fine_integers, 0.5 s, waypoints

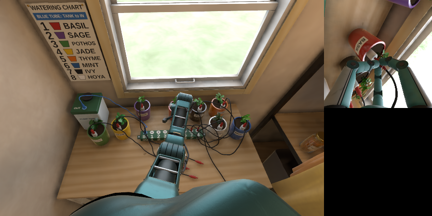R 470 -486 156, 60 -46 -65, 50 -41 76, 2, tips 0 -5 145, 10 6 150, -10 6 150. Base. Head -40 52. Camera 86 -47 874, 48 -40 -78, -65 -76 0
46975,-48591,15588,20984,10096,4860,235,0,-519,14544,964,557,15002,-1048,605,14973,0,0,0,-7015,9003

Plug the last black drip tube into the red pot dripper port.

46951,-48581,14272,21070,10121,4827,2488,0,-538,14441,-2603,-1424,11529,2452,-1295,11683,0,1,1,-7000,9003
